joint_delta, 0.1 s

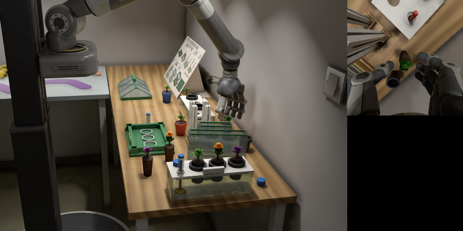R joints 20 59 20 85 -35 43 -41, 688 -56 115, 5 4 -100, 78 63 7, 59, tips 0 -42 176, 30 40 178, 0 40 178, -30 40 178. Torso joints 899. Base. Camera 132 -1495 734, 20 90 -38, 98 -21 2

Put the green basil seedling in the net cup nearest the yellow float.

R494530491487499476510491t500505500i500495500m500495500r500495500 B500500500
